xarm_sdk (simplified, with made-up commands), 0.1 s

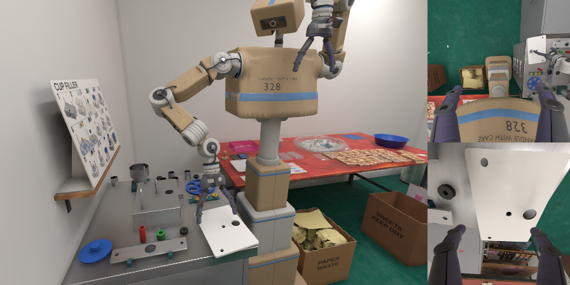R 339 -377 948, 36 5 -93, -13 99 0, 119, tips 0 -69 148, 0 67 149. L 283 -15 1440, 0 0 -100, 0 -100 0, 126, tips 0 75 146, 0 -74 147. Base. Camera 941 -549 1409, -92 24 -30, 25 97 0
right.set_servo_cartesian([339.5, -377.1, 948.3, 179.8, 21.1, -172.7])
right.set_gripper_position(805)
right.move_thumb(0.0, -69.0, 147.5)
right.move_index(0.0, 67.0, 148.7)
left.set_servo_cartesian([283.4, -15.4, 1439.7, -179.8, 0.1, 0.0])
left.set_gripper_position(850)
left.move_thumb(0.0, 74.6, 146.0)
left.move_index(0.0, -74.0, 146.6)
base.move(0.0, 0.0, 0.0)

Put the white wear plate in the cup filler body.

right.set_servo_cartesian([338.6, -375.9, 914.4, 179.9, 15.9, -172.6])
right.set_gripper_position(787)
right.move_thumb(0.0, -69.1, 147.3)
right.move_index(0.0, 66.8, 148.5)
left.set_servo_cartesian([283.8, -15.3, 1439.6, -179.8, 0.2, 0.0])
